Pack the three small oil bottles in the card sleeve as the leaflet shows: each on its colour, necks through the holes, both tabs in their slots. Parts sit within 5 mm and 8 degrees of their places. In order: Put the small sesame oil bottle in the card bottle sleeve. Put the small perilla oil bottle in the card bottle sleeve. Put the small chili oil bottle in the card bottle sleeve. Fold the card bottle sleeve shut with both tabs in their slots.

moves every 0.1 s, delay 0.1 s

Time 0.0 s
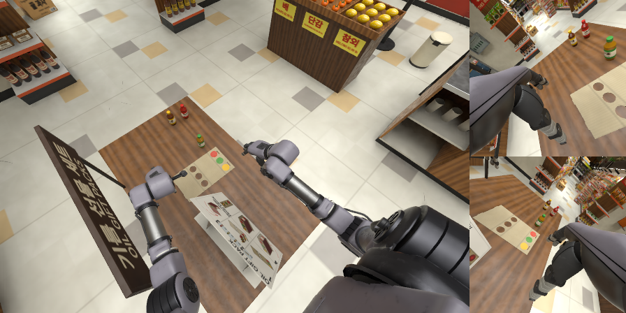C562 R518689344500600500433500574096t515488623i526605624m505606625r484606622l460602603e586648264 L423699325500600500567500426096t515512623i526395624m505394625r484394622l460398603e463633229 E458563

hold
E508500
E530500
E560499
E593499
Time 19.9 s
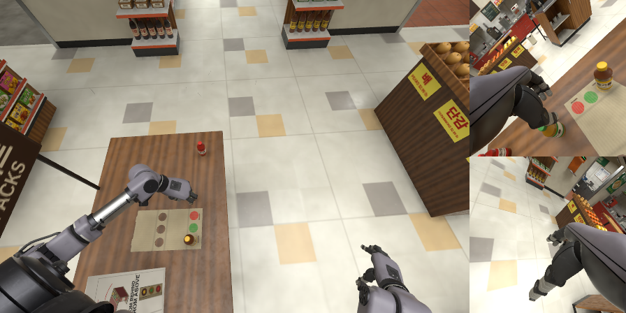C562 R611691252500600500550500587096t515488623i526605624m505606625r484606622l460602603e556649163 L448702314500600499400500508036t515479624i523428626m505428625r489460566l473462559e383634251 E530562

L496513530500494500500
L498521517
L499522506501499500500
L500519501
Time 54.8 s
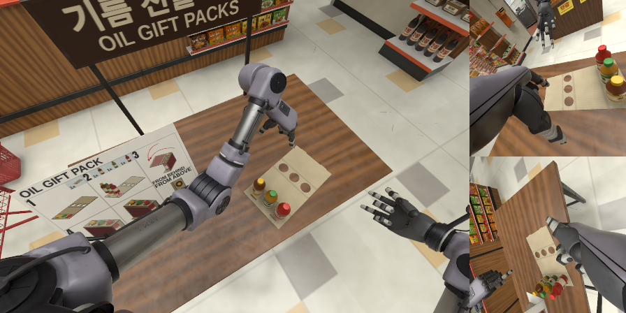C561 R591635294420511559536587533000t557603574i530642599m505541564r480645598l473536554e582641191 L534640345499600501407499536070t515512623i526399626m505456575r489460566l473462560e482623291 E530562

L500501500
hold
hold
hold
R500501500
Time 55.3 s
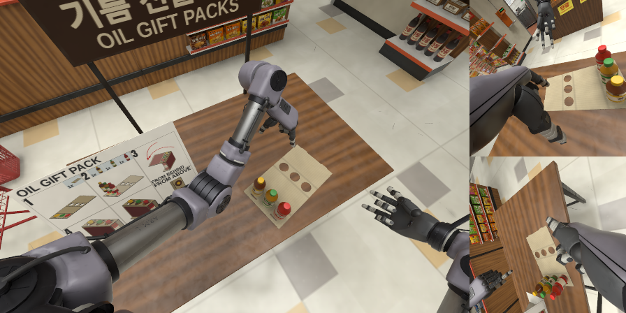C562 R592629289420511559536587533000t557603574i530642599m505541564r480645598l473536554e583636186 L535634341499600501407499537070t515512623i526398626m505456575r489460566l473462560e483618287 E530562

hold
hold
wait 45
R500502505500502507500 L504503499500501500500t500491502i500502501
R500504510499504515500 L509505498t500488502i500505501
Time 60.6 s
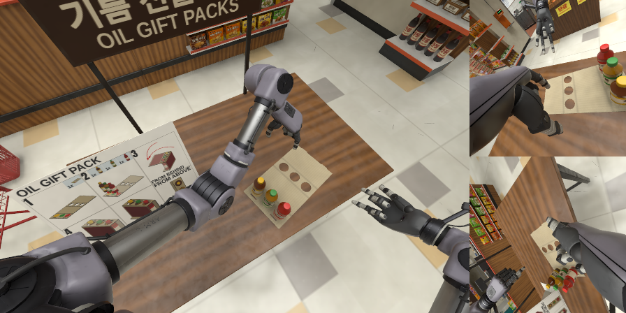C562 R593630294424492564516594530000t557603574i530643598m505541564r480645598l473536554e582637188 L539636340499600500408499539050t515497624i525407626m505456575r489460566l473462560e485616286 E530562

R502505510498505517500 L510515497500503500500t500490488i499510488
R503504510498505517500 L509516498500503499500t500490493i499510486
R503504510498505517500 L505519499500503499500t500490497i499509490
R502505510498505517500 L502523499500503500500i499509496
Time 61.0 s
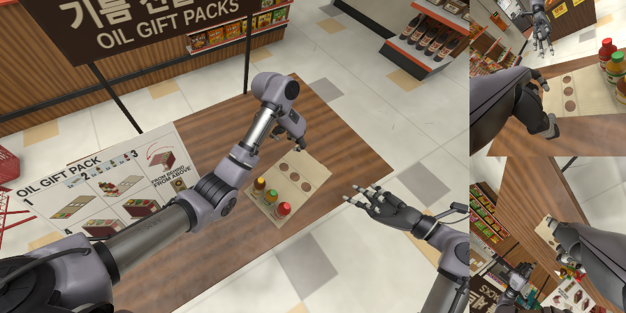C562 R594631299433475570493596527000t557603574i530643598m505541564r480645598l473536554e581637191 L543643339500600500410500543029t515483609i524420614m505456575r489460566l473462560e487616285 E530562

R503505509498504517500 L501524500500503500500i499510499
R504505510498504517500 L501525500500504500500t500498500i499505500
R505506510498505517500 L501524500500504500500i499505500
R504507509498505517500 L500522500500503500500
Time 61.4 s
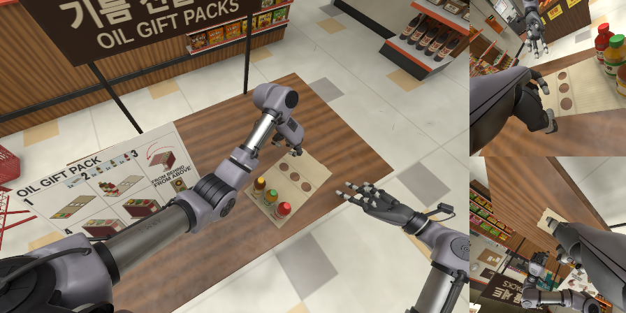C562 R596633304446461575470592526000t557603574i530643598m505541564r480645598l473536554e580637193 L544653338500600500412500548017t515476608i523431609m505456575r489460566l473462560e486617285 E530562

R504510509497504518500 L500522500500503500500t500499500
R504513509497504517500 L500521500501503499500t500502500
R503519509498504514500 L500519500501503499500t501499499i500503498m500500498r500500499l500500499
R501525508499503510500 L500518499500502500500t500501500i500500499m500500499r500500501l500501500
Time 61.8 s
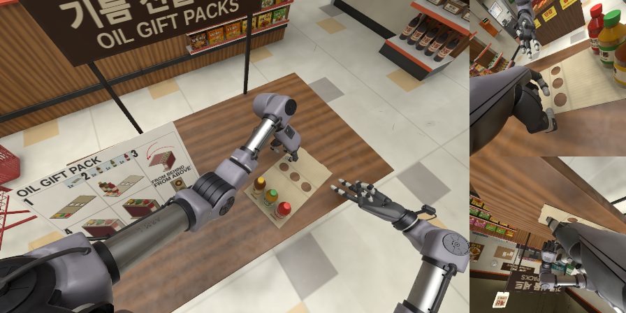C562 R598637308463452580448582525000t557603574i530643598m505541564r480645598l473536554e579638196 L544663339500600500415500552015t515475608i523434610m505456575r489460566l473462560e485617286 E530562

R498525506499502506500 L500517500500501500500t500499500i500501500r500500501
R497519504 L500516501500501500500t500497500i500503500m500500499r500500499l500500499
R498511501 L500519500500501500500t500493498i499506498m500500497r500500497l500500497
L500520500t500499500i500499500m500500501r500500499l500499500
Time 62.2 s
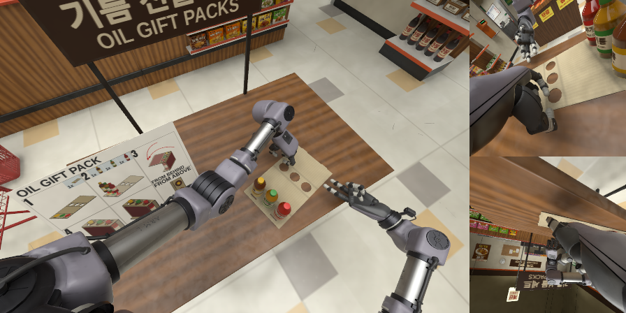C562 R598647311471450581441576526000t557603574i530643598m505541564r480645598l473536554e576639199 L544671338500600500416500555013t516474608i522436609m505456573r489460566l473463559e485616287 E530562

L500517500i501496502r500500501
R500500500 L500512500l500500502
Li500498501
L499503500
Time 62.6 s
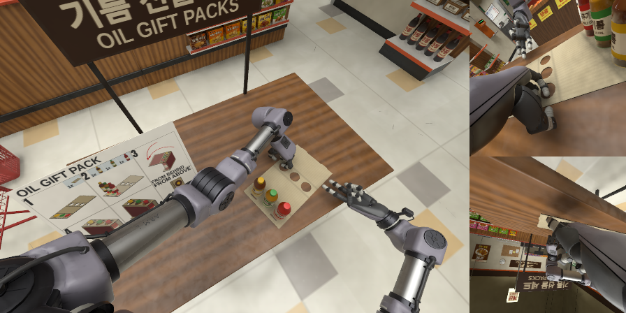C562 R598648311471450582441576526000t557603574i530643598m505541564r480645598l473536554e576639200 L544678338500600500417500555012t516473608i523435609m505456574r489460566l473462559e485614288 E530562

Lt499501501i500498501
hold
Lt499499501i500500501
Lt500496501i500504501
hold
Li500504501
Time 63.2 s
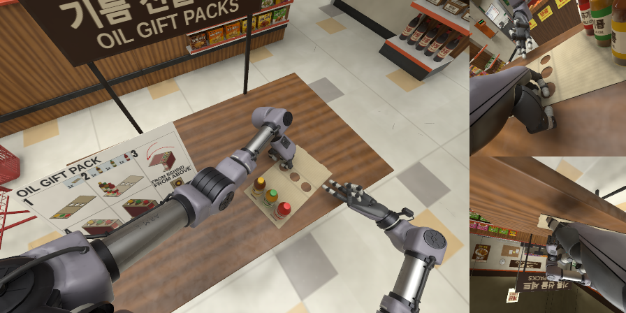C562 R598648311471450582441576526000t557603574i530643598m505541564r480645598l473536554e576639200 L544678339500600500416500555009t516470608i522437609m505456574r489460566l473463560e485614288 E530562

Lt500498501i500504501
Li499504500
L499504499t499498500i500499500
Lt499497500i500499500
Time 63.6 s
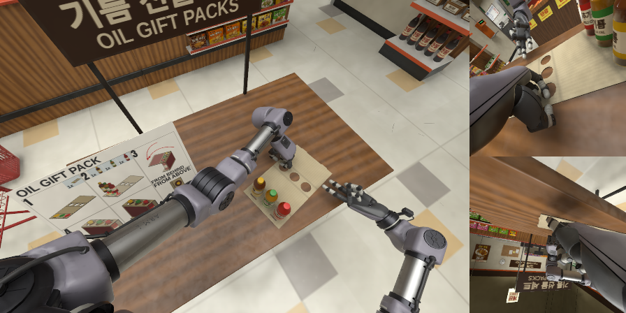C562 R598648311471450582441576526000t557603574i530643598m505541564r480645598l473536554e576639200 L544678338500600500416500555005t516468608i522441609m505456574r489460566l473463560e485614288 E530562

hold
Lt499497501
Li500499501
Lt500498501
Lt501498499i500504499m500500499
Lt502489494i499513493m500500497r500500498l500500498
Lt503481489i498520488r500500497
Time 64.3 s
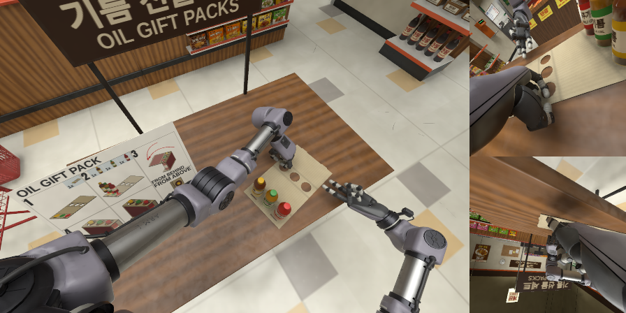C562 R598648311471450582441576526000t557603574i530643598m505541564r480645598l473536554e576639200 L544678339500600500416500555002t516464608i522439609m505456574r489460566l473463560e485614288 E530562

Lt504478487i498521486m500500497l500500497
L499503499i498522486m500500497r500500497
L499501499t504477487m500500497r500500497l500500498
L499498499m500500497l500500498
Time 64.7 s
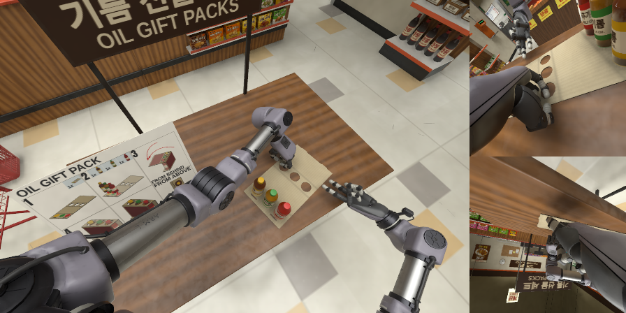C562 R598648311471450582441576526000t557603574i530643598m505541564r480645598l473536554e576639200 L544678339500600500417500555001t515464607i522440609m505456570r489460563l473463557e485614288 E530562

R499500501 L499495499m500500497r500500497l500500498
L499492500
L499489500t506481488i498518487m500500497r500499497l500499498
L500488499m500500497l500499498
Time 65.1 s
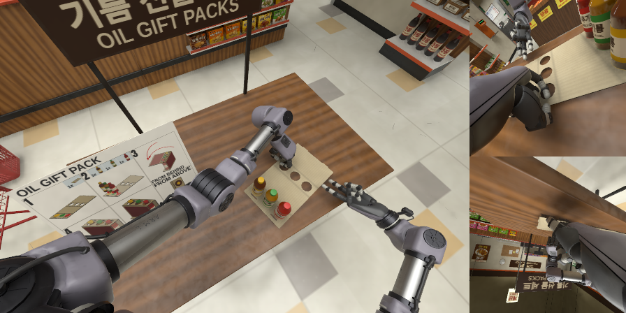C562 R598648311471450582441576526000t557603574i530643598m505541564r480645598l473536554e576639200 L544676338500600500416500555000t513464608i522441610m505456567r489460559l473463554e485615287 E530562

R499500500 L500489499t507480487i499519486r500499498l500499498
R499499501 L500491500m500499498r500499498l500499498
R497500504 L500495500t507479486i499520485r500499499
R494500507 Lt507481488i499518487m500499499r500499499l500499499
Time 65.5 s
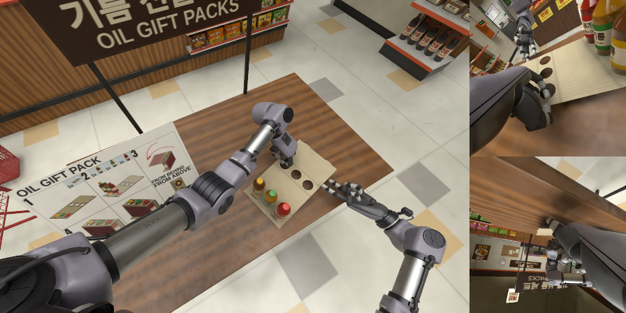C562 R597647311471450582441576526000t557603574i530643598m505541564r480645598l473536554e576639200 L544671338500600500417500555000t513464608i522441609m505456564r488459557l473461552e485617286 E530562

R492500509 Lt507479486i498520485l500499499
R492500509 Lt507478485i498521484r500499500
R493500508
R495500506
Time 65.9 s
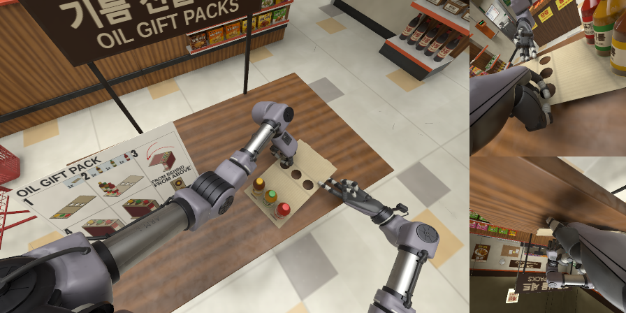C562 R594647315471450581441576526000t557603574i530643598m505541564r480645598l473536554e573639203 L544671338500600500417500555001t513464608i522441610m505455563r488457556l472460551e485616286 E530562

R497500504
hold
hold
hold
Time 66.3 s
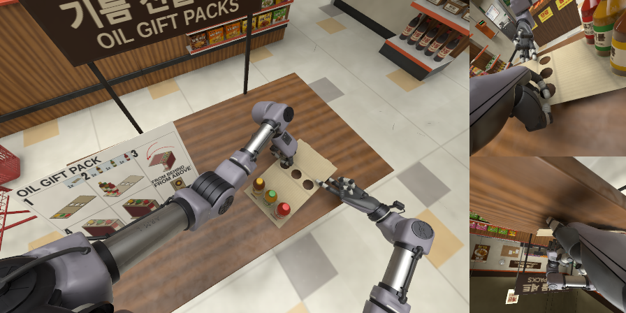C562 R593648316471450582441577526000t557603574i530643598m505541564r480645598l473536554e572639204 L544671338500600500417500555001t513463608i522441610m505455563r488457556l472460550e485617286 E530562

R500498500 L500500500500501500500t504488493i499512493
Lt501500500i500501500
R500498500 Lt500501500i500499500
R500498500 Lt500501500
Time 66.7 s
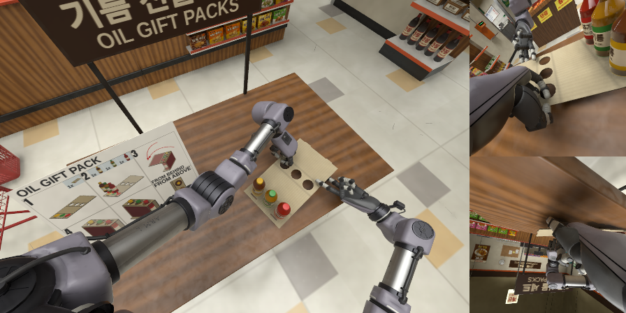C562 R593647316471450582441577526000t557603574i530643598m505541564r480645598l473536554e572640204 L544671338500600500417500556001t513464608i522441610m505455563r488457556l472460550e485616286 E530562

Lt500502500i500498500
R501499501 Lt500504500i500497500m500501502r500501501l500501501
L500500500500499500500t501507500i500494500m500501505r500501505l500501504
L501499500t502509501i501493500m500500506r500503507
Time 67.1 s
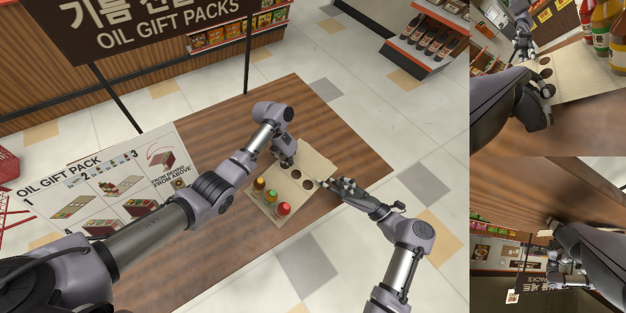C562 R593647316471450582441576526000t557603574i530643597m505541564r480645598l473536554e572639204 L544671338500600500417500556005t513467608i522438610m505455564r488458556l472461551e485616286 E530562

L500495500t502506500i501496500m500500506r500502507l500501505
R500500500 L500491501m500500506r500501505l500501505
L498488502m500501505r500500503
L497485504t500501500l500501503
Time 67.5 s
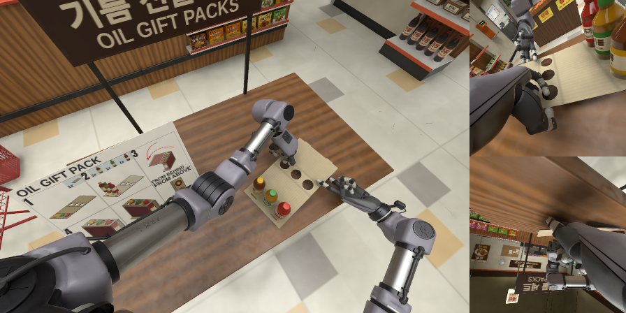C562 R593647316471450582441576526000t557603574i530643597m505541564r480645598l473536554e572639204 L544668338500600500417500555014t515473608i523433610m505456572r489460565l473462557e485617286 E530562

L493486508r500500501
L491488511m500500501
L493493507
hold
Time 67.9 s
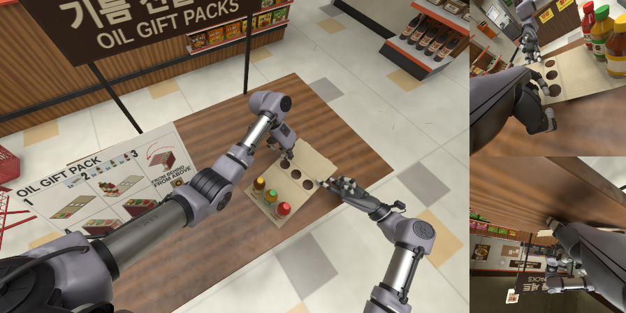C562 R593647316471450582441576526000t557603574i530643597m505541564r480645598l473536554e572639204 L540662342500600500416500555015t515474608i523433610m505456574r489460566l473463559e484616288 E530562

hold
hold
L500500501
Lt513493503i501492503m500500505r500500501
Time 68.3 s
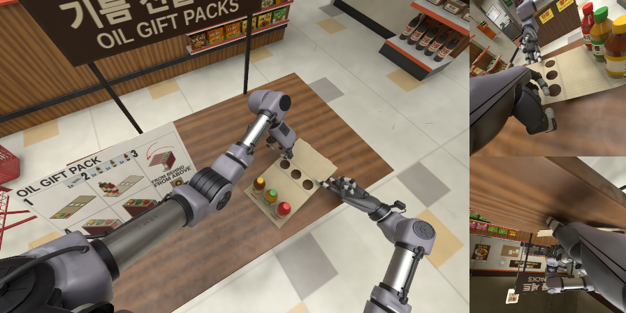C562 R593647316471450582441576526000t557603574i530643597m505541564r480645598l473536554e572639204 L540662342500600500417500555015t515474608i523433610m505456574r489460566l473463559e483616289 E530562

Lt536475500i503467509m500489532r500501516l500500506
Lt547456489i505442500m500446551r499475548l499491530
Lt536443473i506439487m500403529r494423547l491454544
Lt505443465i504461483m500402494r492402518l485425526
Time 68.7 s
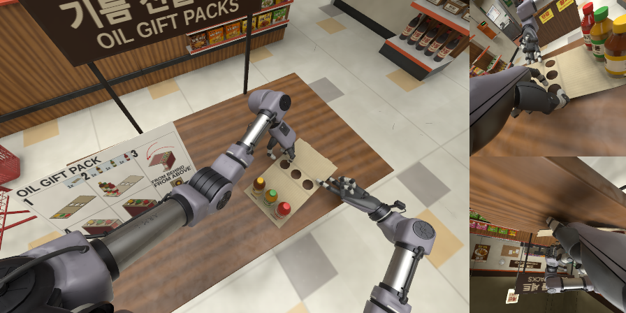C562 R593647316471450582441576526000t557603574i530643598m505541564r480645598l473536554e572639204 L540662342500600500417500555021t559445606i527388617m505429621r489452601l473461579e483615289 E530562

Lt491462475r493423488l485428499
Lt492486491i501493493m500488492
Lt495499501i500499500m500509507r499490491l497487490
Lt495508510i499507506m500552522r502522513l501503502
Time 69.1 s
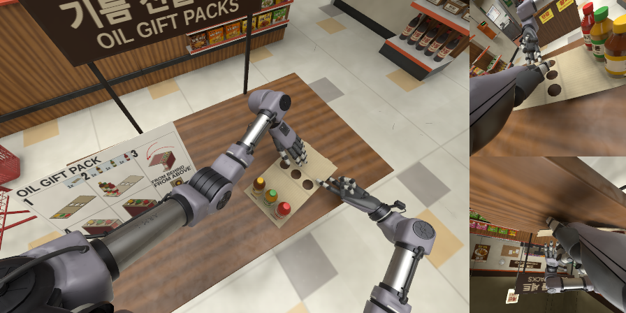C562 R593647316471450582441576526000t557603574i530643597m505541564r480645598l473536554e572639204 L540662342500600500417500555028t559399577i530360600m505352607r480360603l457383591e483615289 E530562

Lt488514515i498521517m500595496r507577512l509542514
Lt479518515i497525517m500593456r509601475l516576493
Lt480513509m500557442r505574441l514572461
Lt486509504m500515461l507538453
